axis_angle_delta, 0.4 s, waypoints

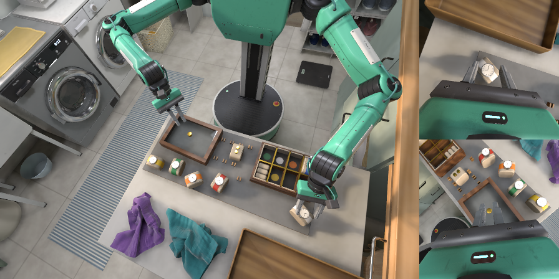R 627 -111 197, 32 51 -80, 85 -53 0, 18. L 773 440 104, 56 9 -83, 16 -99 0, 50. Camera 945 240 884, -36 -27 -89, -39 91 -12

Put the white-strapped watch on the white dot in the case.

right rotation: 0.97 0.11 0.20 0.1
left position: 0.0 0.0 -2.5; rotation: 0.00 -1.00 0.08 0.4
